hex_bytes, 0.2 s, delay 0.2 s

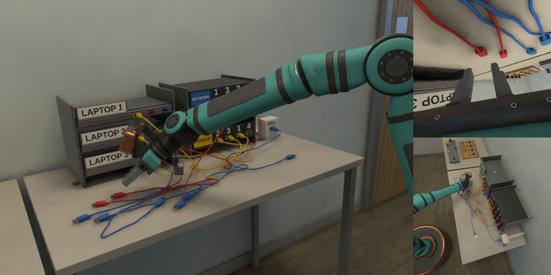R -252 414 956, -76 65 -3, 4 0 -100, 31. Camera 471, -1 30 96, 100 5 0

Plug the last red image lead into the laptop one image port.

8357F58FA81481D814B82
